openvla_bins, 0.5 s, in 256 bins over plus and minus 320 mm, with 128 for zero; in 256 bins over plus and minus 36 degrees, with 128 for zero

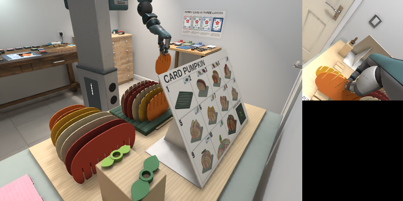R 66 -243 870, 4 90 43, 69 28 -66, 0, tips 15 40 124, 17 53 126, 6 44 68. Base. Camera 1246, 1 -88 -47

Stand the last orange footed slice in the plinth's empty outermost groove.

128 105 117 128 128 128 0 128 128 128 128 128 128 128 128 128 128 128 128
